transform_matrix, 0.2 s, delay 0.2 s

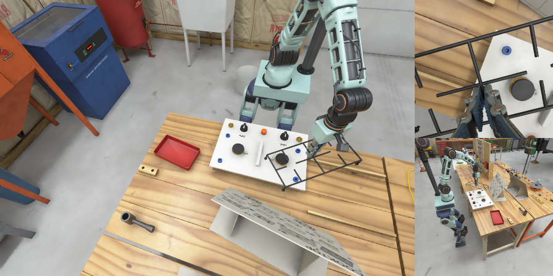R 450 180 1020, -1 -2 -100, 59 -81 1, 5. Base. Camera 934 -41 1717, -52 -22 -82, -31 95 -6
matrix: 0.808 0.589 -0.005 0.450 0.589 -0.808 -0.017 0.180 -0.015 0.011 -1.000 1.020; gripper: 0.005
base: 0.000 0.000 0.000

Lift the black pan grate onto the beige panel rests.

matrix: 0.593 0.805 0.004 0.452 0.805 -0.593 -0.011 0.282 -0.007 0.010 -1.000 1.020; gripper: 0.000
